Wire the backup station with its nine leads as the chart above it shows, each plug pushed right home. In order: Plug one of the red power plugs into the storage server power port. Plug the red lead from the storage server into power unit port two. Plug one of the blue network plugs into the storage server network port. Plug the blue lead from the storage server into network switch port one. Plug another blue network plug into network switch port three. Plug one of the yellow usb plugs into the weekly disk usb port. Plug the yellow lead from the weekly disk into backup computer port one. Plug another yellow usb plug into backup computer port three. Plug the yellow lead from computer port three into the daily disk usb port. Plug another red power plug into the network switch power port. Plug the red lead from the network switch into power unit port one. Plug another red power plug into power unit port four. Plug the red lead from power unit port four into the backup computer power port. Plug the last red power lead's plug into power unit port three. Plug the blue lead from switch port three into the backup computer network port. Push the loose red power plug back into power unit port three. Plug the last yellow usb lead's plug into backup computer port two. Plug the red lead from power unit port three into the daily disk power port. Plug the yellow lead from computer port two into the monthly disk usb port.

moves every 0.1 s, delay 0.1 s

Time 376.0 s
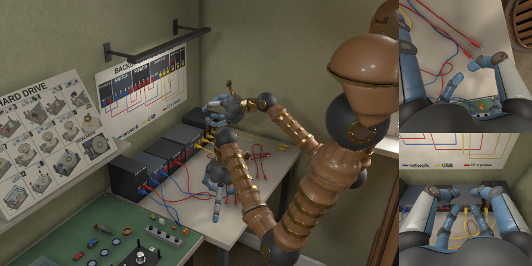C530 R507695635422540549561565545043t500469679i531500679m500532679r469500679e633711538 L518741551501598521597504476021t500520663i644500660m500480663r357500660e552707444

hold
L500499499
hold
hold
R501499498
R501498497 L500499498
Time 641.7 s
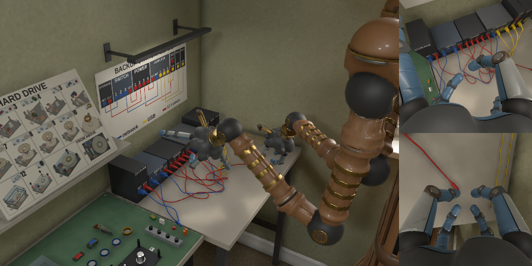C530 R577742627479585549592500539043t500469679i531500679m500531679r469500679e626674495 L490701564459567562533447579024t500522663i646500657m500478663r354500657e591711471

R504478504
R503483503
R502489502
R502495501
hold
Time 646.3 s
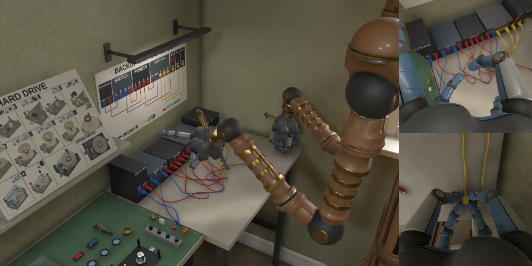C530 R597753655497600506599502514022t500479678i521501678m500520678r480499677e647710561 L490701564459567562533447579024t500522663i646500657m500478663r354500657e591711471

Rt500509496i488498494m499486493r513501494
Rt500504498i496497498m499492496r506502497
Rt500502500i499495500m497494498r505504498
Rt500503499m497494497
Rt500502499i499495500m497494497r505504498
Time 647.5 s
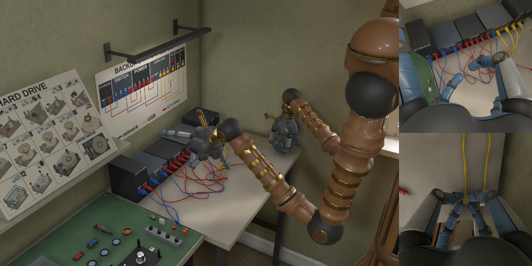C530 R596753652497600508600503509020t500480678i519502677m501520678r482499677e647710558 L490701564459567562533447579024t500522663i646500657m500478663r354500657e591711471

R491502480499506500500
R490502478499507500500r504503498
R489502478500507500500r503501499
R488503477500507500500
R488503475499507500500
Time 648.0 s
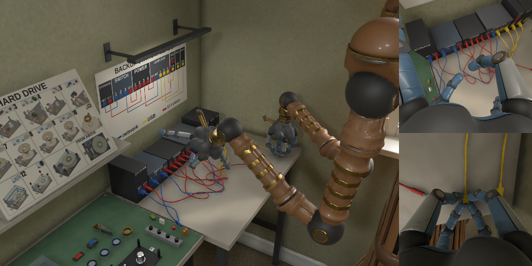C530 R590753641497600508600503496018t500480678i520500678m501518677r484502676e642707547 L490701564459567562533447579024t500522663i646500657m500478663r354500657e591711471

R488503475499507500500e488492477
R487503475499508500500i496496498m496497499r502500499e483489474
R487503476499507500500e484489476
R488502478500506500500e489491480
R488502480500506500500e492492483
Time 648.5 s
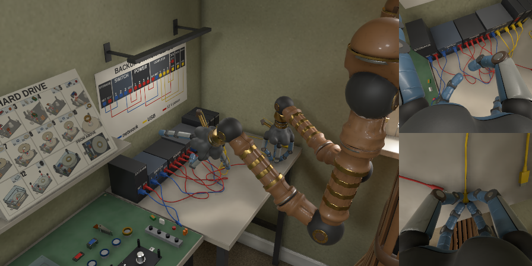C530 R584753629498600508598503482017t500480678i520500678m501517677r484501676e635702534 L490701564459567562532447579024t500522663i646500657m500478663r354500657e590711470

R488503481499506500500
R490503483499505500500
R492502485499504500500
R494502489499503500500t500504498i496497498m496499499r502499499
R496503493500502500500t500503499i497498499m497499500r501500500
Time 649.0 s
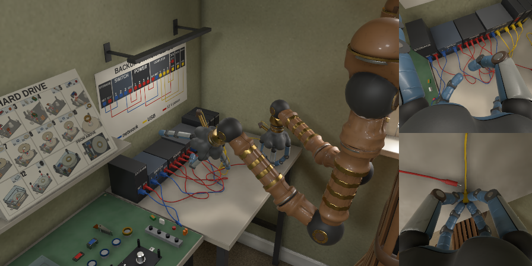C530 R579753621499600508596503473017t500480678i520500678m500517677r484501676e632699528 L490701564459567562533447579024t500522663i646500657m500478663r354500657e591711470

R498503496t500501500i499499500m499500500
Rt500499500i501500500m500501500r499500500
Rt500498500i501500500r498500500
Rt500498500i502499500m500503500r497500500
Rt500497500i503499500m499504501r496500500
Rt500495500i505499500m499506501r495500500
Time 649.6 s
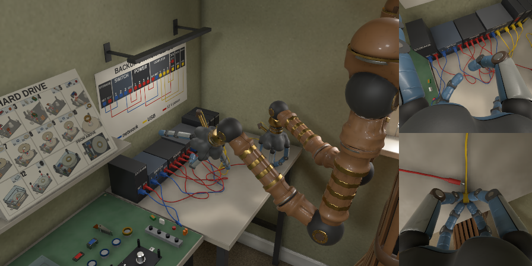C530 R578753620500600508596503473020t500479678i522501677m501518676r482500676e632698527 L490701564459567562533447579024t500522663i646500657m500478663r354500657e591711470

Ri506499501m499505501
Rt500494501m499504501
Ri502500501
Ri499500500m500504501
Rt500497501i498500500r499501501
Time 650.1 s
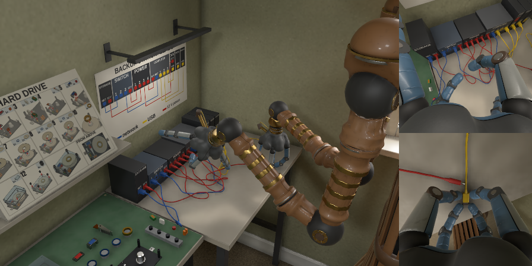C530 R578753620499600508596503473029t500474677i527500678m501523676r478500676e632698527 L490701564459567562533447579024t500522663i646500657m500478663r354500657e591711470

R501500500t500492502i502500500m500509502r494500502
R501497500t500491502i504500501m499510503r490500503
R501494500t500491502m499511503r488500504
R501488501t500499500m499505501r493500502
R501483500t500503499i502500500m500500501r498500500
R501482500m500497500
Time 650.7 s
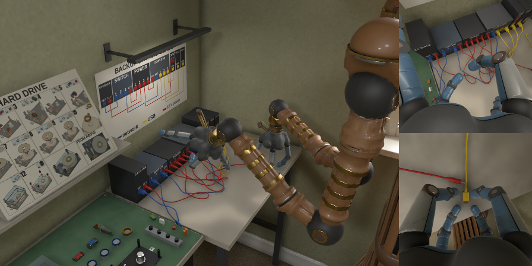C530 R578749620499600508596503473049t500465679i530500679m500534679r467501679e631698527 L490701564459567562533447579024t500522663i646500657m500478663r354500657e591711471

R502483500t500502500
R501487500
R501492500
R501495501
hold
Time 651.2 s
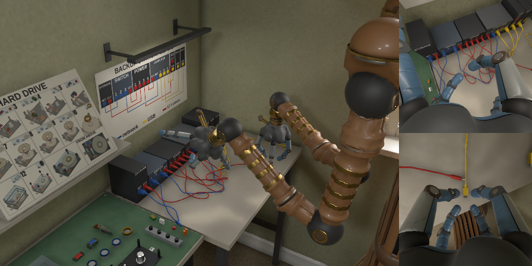C530 R578742620499600508596503473043t500468679i531500679m500531679r468500678e630698528 L490701564459567562533447579024t500522663i646500657m500478663r354500657e591711471

hold
hold
R499496505501498503500
R496490511503496506500
R492482520507493510500
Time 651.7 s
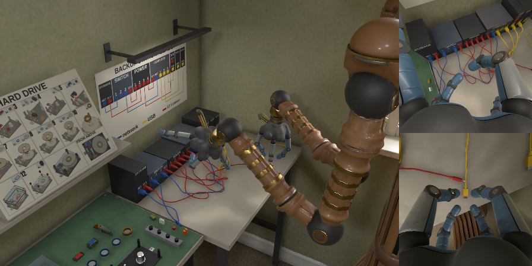C530 R577740623495599510597507476043t500468679i531500679m500531679r468500678e630699529 L490701564459567562533447579024t500522663i646500657m500478663r354500657e591711471

R488475528511489514500
R485469535513486517500
R483465540516485519500
R482463542518485520500
R481462542519485520500
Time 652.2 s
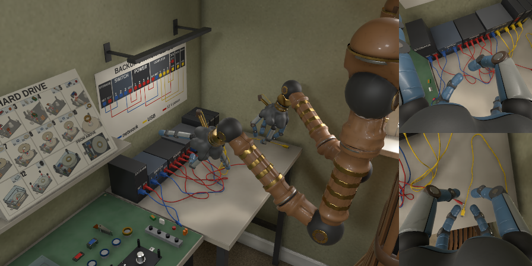C530 R566723643460587529592539507043t500468679i531500679m500531679r468500678e637703537 L490701564459567562533447579024t500522663i646500657m500478663r354500657e591711471

R480461541520487519500
R479460538519490518500
R477457533516493517500
R477456529513496515500
R479460522510498513500
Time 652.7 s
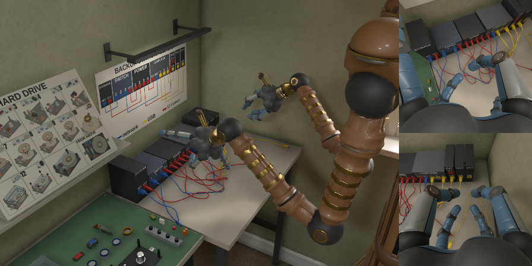C530 R553699664432559543573557537043t500468679i531500679m500531679r468500678e645709554 L490701564459567562533447579024t500522663i646500657m500478663r354500657e591711471

R481464517507499511500
R482466515506500510500
R485471512505500509500
R488476510504500507500e530499547
R488478509504500507500e525496545
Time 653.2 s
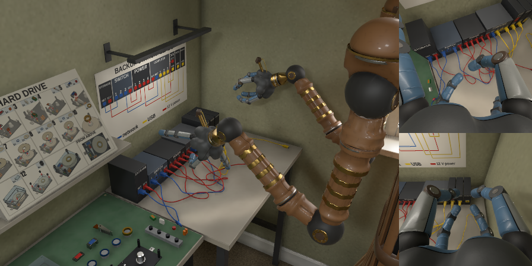C530 R543682672424544548564564543043t500468679i531500679m500531679r468500678e660711581 L490701564459567562533447579024t500522663i646500657m500478663r354500657e591711471

R488479508504499506500e516495536
R491483506503499505500e510496527
R495489503
R499495500501500502500
hold
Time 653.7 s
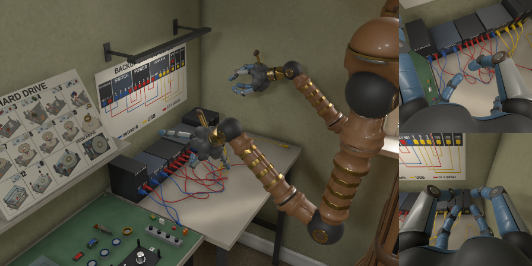C530 R539675675421537549559566546043t500468679i531500679m500531679r468500678e665709593 L490701564459567562533447579024t500522663i646500657m500478663r354500657e591711471

hold
hold
hold
L501500499
L502501500
L503502500499501500500
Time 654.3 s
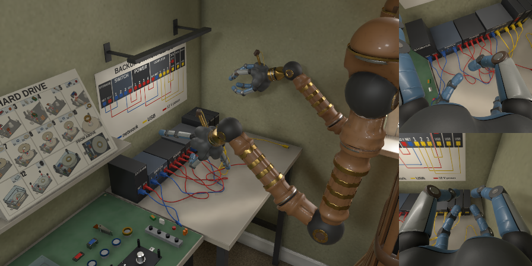C530 R539674675421536550559566546043t500468679i531500679m500531679r468500678e665709593 L490702565459567562533447579024t500522663i646500657m500478663r354500657e591711471

L503502501
L503502502499501499500
L505503502499501499500
L505504502499502500500e500500501
L506505504498502500500e498500500
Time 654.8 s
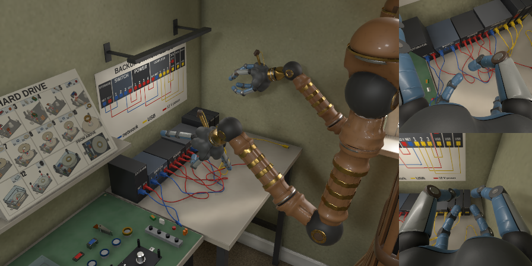C530 R539674675421536550559566546043t500468679i531500679m500531679r468500678e665709593 L492704566461569561534449579024t500522663i646500657m500478663r354500657e590711471

L507506505498502499500e494499498
L507506504498502499500e494499497
L507506504498503499500e494499497
L507507505498503499500e494499498
L508507506497503499500e493499498
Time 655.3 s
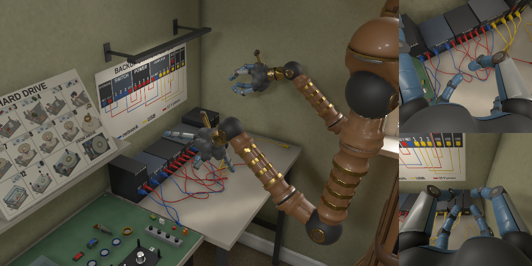C530 R539674675421536550559566546043t500468679i531500679m500531679r468500678e665709592 L496708569465572560537452579024t500522663i646500657m500478663r354500657e589711470

L509507506497503499500
L510507507497503499500
L509508507497503499500
L510508508497504499500e493499500
L511508508496504499500e494499502
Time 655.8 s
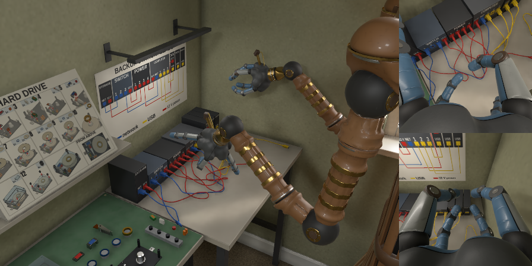C530 R539674675421536550559566546043t500468679i531500679m500531679r468500678e665709592 L500712574470576557541456580024t500522663i646500657m500478663r354500657e587710470

L511508508496504500500e493499502
L511508508496504500500e493500501
L512508508496504499500e492499502
L512508509497504499500e492498502
L513508510497505499500e492499503
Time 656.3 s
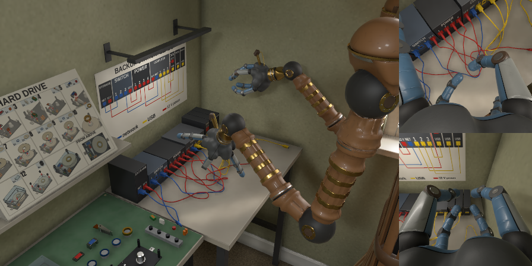C530 R539674675421536550559566546043t500468679i531500679m500531679r468500678e665709592 L507717579475581553547462580024t500522663i646500657m500478663r354500657e584710472

L513508510496505499500e492499504
L514507510496505500500e492498505
L514506510496504500500e493498505
L514506510496504499500e492498506
L514506511496505499500e492498507
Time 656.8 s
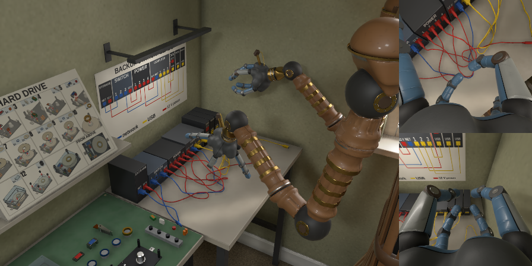C530 R539674675421536550559566546043t500468679i531500679m500531679r468500678e665709592 L514722585481585549554468578024t500522663i646500657m500478663r354500657e581709474

L515506511496505500500e494498507
L516506511496505500500e494498507
L516505511497505500500e494498508
L516504511497505500500e495498509
L517505511496505500500e495498510
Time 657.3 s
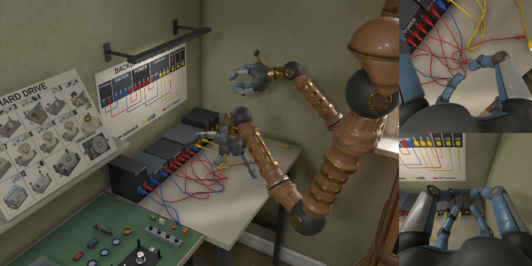C530 R539675675421536550559566546043t500468679i531500679m500531679r468500678e665709592 L523726592485589544561473575024t500522663i646500657m500478663r354500657e579709479

L518505511496505500500e496498511
L518503512497505500500e496498511
L518503512497505500500e497498511
L518503511497505499500e498497511
L519502511497505499500e498497511
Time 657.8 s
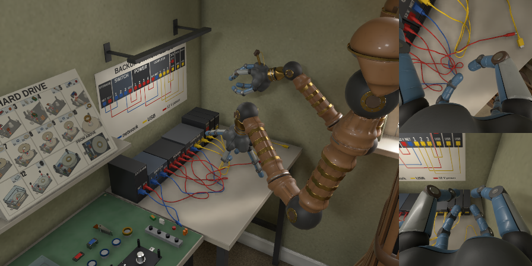C530 R539674675421536550559566546043t500468679i531500679m500531679r468500678e665709592 L533728599490592538568478570024t500522663i646500657m500478663r354500657e577707485

L519502510497504500500e499498511
L520502510497504500500e500499512
L520502510497505500500e500498512
L520502510497505500500e501497512
L520501509498504500500e502497511
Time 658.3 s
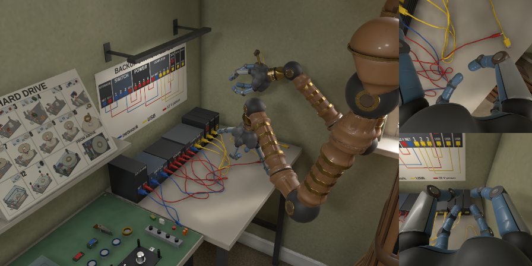C530 R539674675421536550559566546043t500468679i531500679m500531679r468500678e665709592 L544730605493594533574483565024t500522663i646500657m500478663r354500657e578706491

L520501509498504500500e502498511
R500499498 L520501508498504500500e502498512
L520500508498504500500e502498512
L520500508498504500500e503497511
L520501507498504499500e504497511
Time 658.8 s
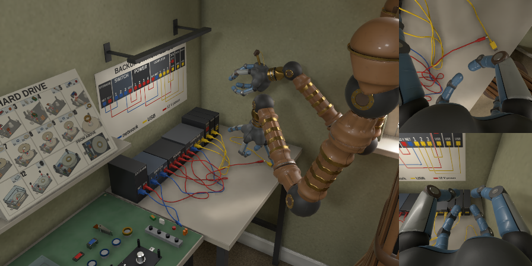C530 R539675675421536550559566546043t500468679i531500679m500531679r468500678e665709593 L556731611495596529579486560024t500522663i646500657m500478663r354500657e580705497

L519500506498504499500e504498510
L519500505498504500500e504498510
L518500505498503500500e504498509
L517500505498503500500e504498509
L517500504498503500500e504498508
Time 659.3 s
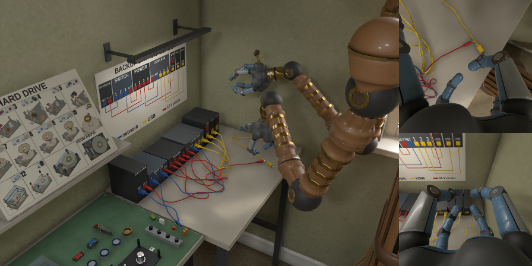C530 R539675675421536550559566546043t500468679i531500679m500531679r468500678e665709593 L566732614498597525583488555024t500522663i646500657m500478663r354500657e583704502

L517499503499503500500e504498507
L516499503499503499500e504498507
L514500502499502499500e504498507
L513500502499502500500e504499506
L512500501499502500500e504499506
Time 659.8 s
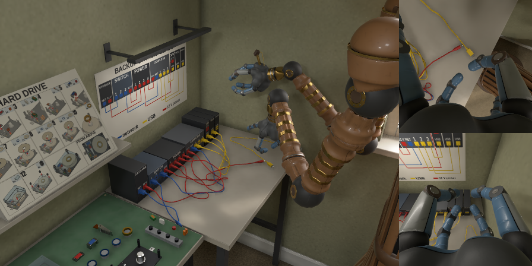C530 R539675675421536550559566546043t500468679i531500679m500531679r468500678e665709593 L574732616500597522585489551024t500522663i646500657m500478663r354500657e585704505

L511499501499502500500e503498505
L509499501499502500500e502498505
L508499501e502499504
L507499500500501500500e502499503
L506499500e501499503
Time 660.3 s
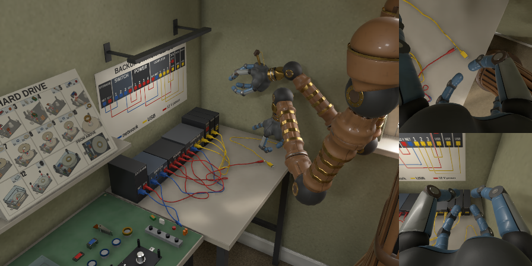C530 R539675675421536550559566546043t500468679i531500679m500531679r468500678e665709593 L579732617500598521587489549024t500522663i646500657m500478663r354500657e587703507

L504500499e501499503
L502500499500501500500
L501499499
hold
hold
hold
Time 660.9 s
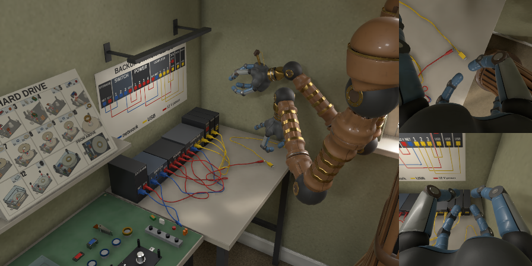C530 R539675675421536550559566546043t500468679i531500679m500531679r468500678e665709593 L580732618500598520587490548024t500522663i646500657m500478663r354500657e587703507

hold
hold
L499499497
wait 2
L500499499
hold
Lt500501500m500499500
L500502499499500500500
L499507500498500500500
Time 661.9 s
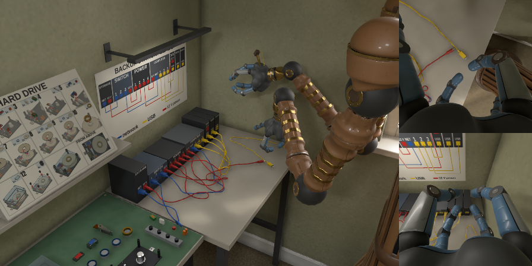C530 R539675675421536550559566546043t500468679i531500679m500531679r468500678e665709593 L580732617500598520587490548025t500522663i646500657m500478663r354500657e587703507

L498514502497499501500
L498521504496499501500
L497527506495500501500
L497531506494500502500
L498531505495500502500
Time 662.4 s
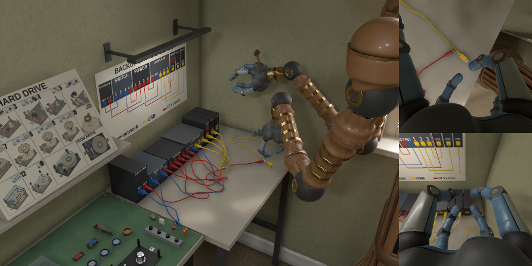C530 R539675675421536550559566546043t500468679i531500679m500531679r468500678e665709593 L578744620499599512587495549026t500523663i646500657m500477663r354500657e586701512

L498528504496500501500
L499522502
L499516500500500500500
L500511498500500500500
L500506498t500498500m500501500
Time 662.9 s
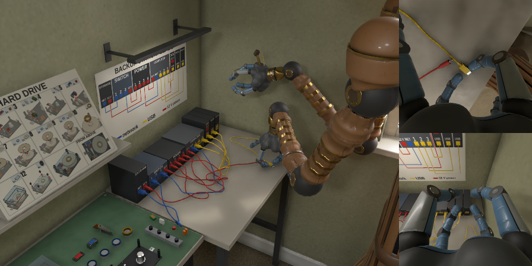C530 R539675675421536550559566546043t500468679i531500679m500531679r468500678e665709592 L577757621498600505587500549026t500523663i646500657m500477663r354500657e586700514

L501504499t500496501m500504501
Lt500496501
L500503498t500497501m500503501
Lt500497501m500503501
Lt500497501m500503501
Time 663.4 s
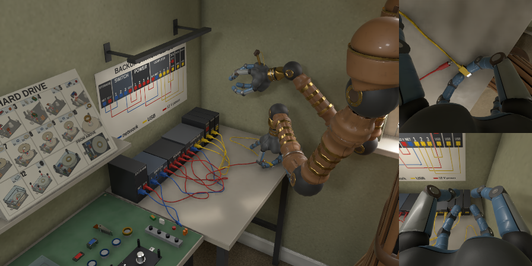C530 R539675675421536550559566546043t500468679i531500679m500531679r468500678e665709593 L577758622497600506587499549015t500517661i646500657m500482661r354500657e586700514

Lt500501501m500500501
Lt500496497i496500504m500508495r503500503
Lt500491492i493500506m500515488r507500506
Lt500489492i492500506m500517487r508500506
Lt500489493i492500506m500517488r508500506
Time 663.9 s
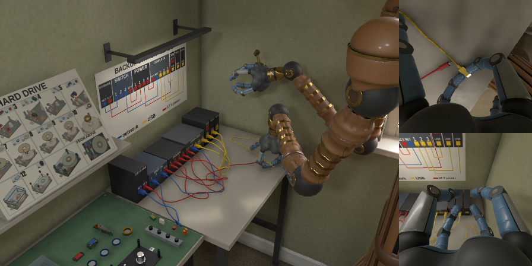C530 R539675675421536550559566546043t500468679i531500679m500531679r468500678e665709593 L577758622497600506587499549010t500515660i640500662m500485660r360500662e586700514

Lt500489492i492500506m500517487r508500506
Li492500505r508500506
Lt500489492i492500505m500517487r508500505
Li492500505r508500505
Li492500505r508500505
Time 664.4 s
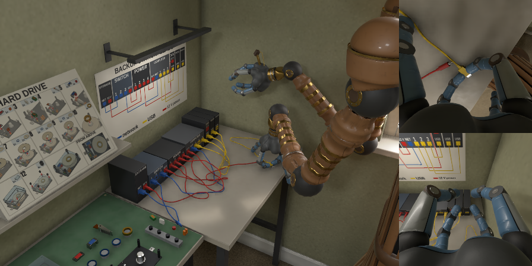C530 R539674675421536550559566546043t500468679i531500679m500531679r468500678e665709593 L577758622497600506587499549010t500515660i632500668m500485660r371500670e586700514

Li492500505r508500505
L500499498i492500505r508500504
L500495499
L500488500i492500505m500517488
L499481501t500490493i492500505r504500501
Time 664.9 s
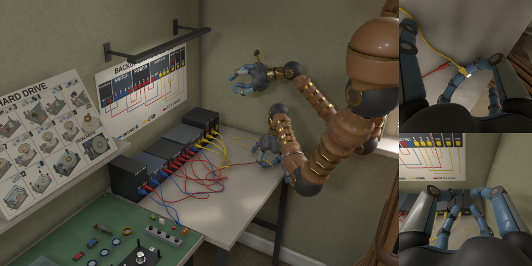C530 R539675675421536550559566546043t500468679i531500679m500531679r468500678e665709593 L577756622497600506587499549010t500514660i626500672m500484660r381500676e586700514

L497476501500502500500i491500504
L496475500500505500500t500489492i493500503m500518486
L491478497500512500500t500488491i494500502m500519485
L486482494499521500500t500487491
L480488491500531501500
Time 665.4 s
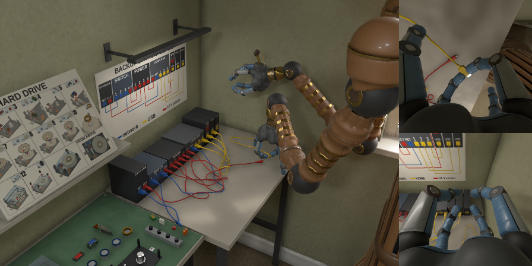C530 R539674675421536550559566546043t500468679i531500679m500531679r468500678e665709592 L573744621498600506595500531010t500515661i616500676m500485661r385500677e583699516

L475494488500538502500
L475498486501541504500
L475499486502541507500
R500502494498500501500 L476500485505539512500
R500506489494499502500 L476499486509537515500
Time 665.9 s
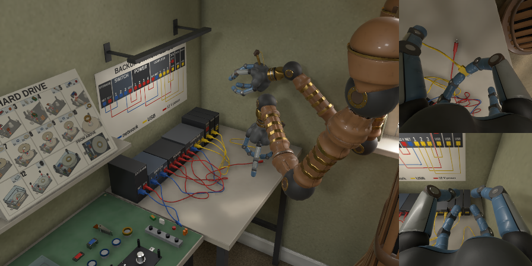C530 R538675675421536549559567545043t500468679i531500679m500531679r468500678e664710591 L559742615493599513589512457010t500514661i615500677m500484661r385500677e578702506

R498512481489498504500 L478500486512535516500
R496518475485497506500 L479499487515532516500
R495521471482496508500 L481499488517529515500
R495522467480496508500e477500453 L481498489518526512500
R494524466479496508500e486498462 L481498490518525509500
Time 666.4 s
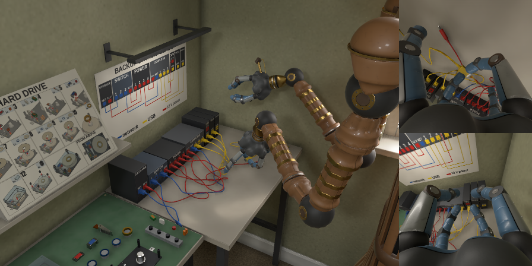C530 R536685660413538533547585525043t500468679i531500679m500531679r468500678e652711567 L547742610486587548542549424010t500514661i615500677m500484661r385500677e591710482

R494526466478496508500 L482497491518524508500
R495526467478496508500 L480495491520521506500
R495525467478495508500 L478493490522519505500
R495525467479495508500 L476491490523517504500t500487490m500521484
R495525467479495507500 L475489490524512503500
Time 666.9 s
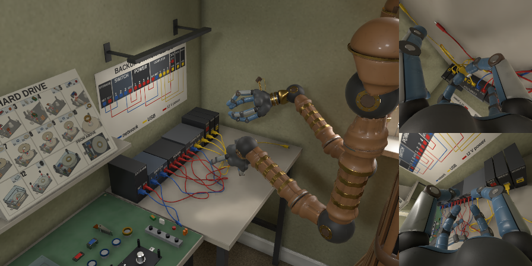C530 R532700641406532510531595490043t500468679i531500679m500531679r468500678e645707545 L535738606503561579506579439010t500514661i615500677m500484661r385500677e600712472

R494525467479495507500 L473488490526509501500
R494526466478495508500e489491477 L470487490527506501500
R494529463476495509500 L464484489527503500500
R493530462475495510500 L461483488527501499500
R493529462476495510500 L460484489522500499500
